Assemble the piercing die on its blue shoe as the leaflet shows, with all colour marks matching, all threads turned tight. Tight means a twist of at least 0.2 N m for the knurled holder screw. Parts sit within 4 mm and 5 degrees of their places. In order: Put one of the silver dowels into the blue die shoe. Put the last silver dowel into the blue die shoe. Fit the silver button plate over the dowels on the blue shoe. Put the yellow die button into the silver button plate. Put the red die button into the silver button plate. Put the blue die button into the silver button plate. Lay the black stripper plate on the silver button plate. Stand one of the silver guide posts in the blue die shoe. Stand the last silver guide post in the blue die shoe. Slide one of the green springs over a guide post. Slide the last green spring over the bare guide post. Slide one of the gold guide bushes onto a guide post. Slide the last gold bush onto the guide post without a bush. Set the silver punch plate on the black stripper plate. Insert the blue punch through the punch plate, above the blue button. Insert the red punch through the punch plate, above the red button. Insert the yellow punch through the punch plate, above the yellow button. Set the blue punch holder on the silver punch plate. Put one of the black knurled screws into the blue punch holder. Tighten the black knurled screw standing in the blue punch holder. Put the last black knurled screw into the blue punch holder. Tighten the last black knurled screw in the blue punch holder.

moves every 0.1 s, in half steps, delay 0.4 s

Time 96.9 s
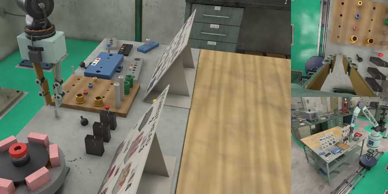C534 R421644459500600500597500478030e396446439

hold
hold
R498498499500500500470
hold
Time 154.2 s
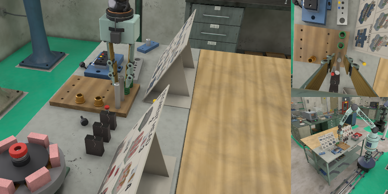C534 R480636483500600500598500478034e421455451

hold
R500476500
R500450500
R498424499
R500418504
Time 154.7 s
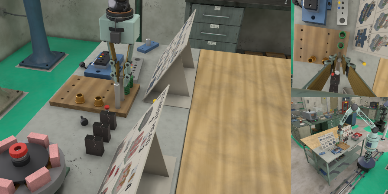C534 R480636483500600500597500478019e421455451

R496428521
R491446541
R487474570
R480492593
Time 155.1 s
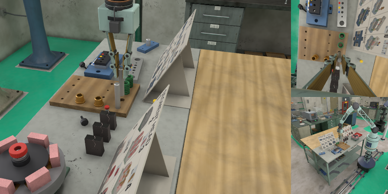C534 R480625483500600500597500478019e416449448

R478502607
R477502608
R477500606
R477502606
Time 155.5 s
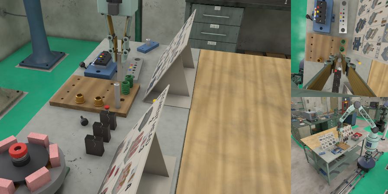C534 R478615493500600500597500478019e410444450

R477500606
R477500606
R477502606
R478502607
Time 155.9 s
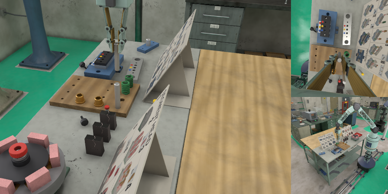C534 R473616516500600498597500478019e407449464

R477502606
R478502607
R477500606
R478502604
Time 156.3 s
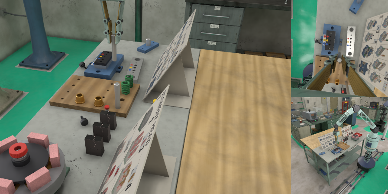C534 R468617539499600498597500478019e404455476

R479506598
R482512585
R487532558
R494548532
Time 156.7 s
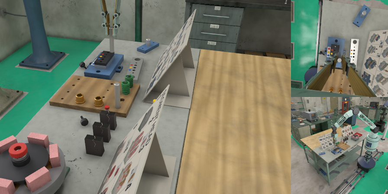C534 R463617561499600498597500478019e400463489

R498548511
R500530500
R502514497
R501504498
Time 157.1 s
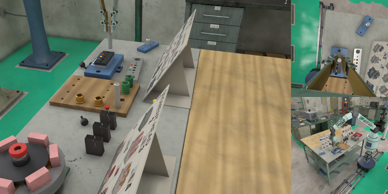C534 R460622577500600498597500478019e399473499

hold
hold
hold
hold
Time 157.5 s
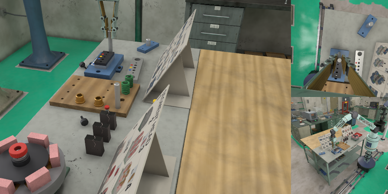C534 R460628578500600500598500478019e400476501

R501508498
R501518498
R500526500
R500526500
R500528500
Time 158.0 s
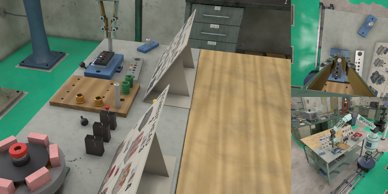C534 R460628578500600500598500478019e400476501

R500526500
R500514500
hold
hold
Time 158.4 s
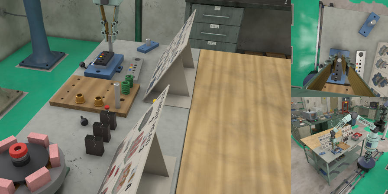C534 R460634578500600500597500478019e401479503

R500504500500500500515
hold
hold
hold
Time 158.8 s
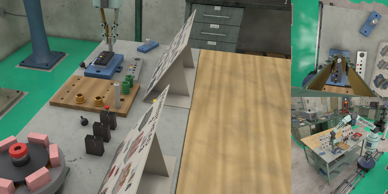C534 R460636578500600500598500478019e402481503

hold
hold
hold
hold
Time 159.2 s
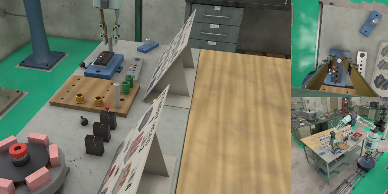C534 R460637578500600500598500478034e402481504

R500474500
R500448500
R501426494
R503428483500500500504
R507448455
R510472426
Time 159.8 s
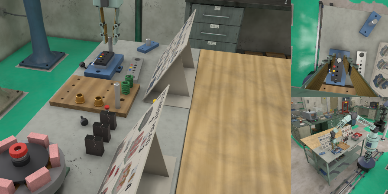C534 R460633578500600500598500478034e401480503

R515494404
R518500391
R519502387
R519502387
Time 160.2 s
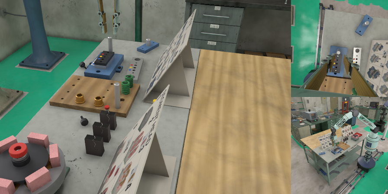C534 R461620571501600501597499478038e399470497

R519502387
R519502387
R519502387
R519502387
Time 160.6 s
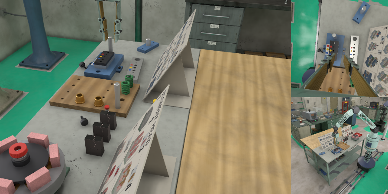C534 R465621548501600502597500478038e401460484

R518500388
R518502388
R519502387
R519502387
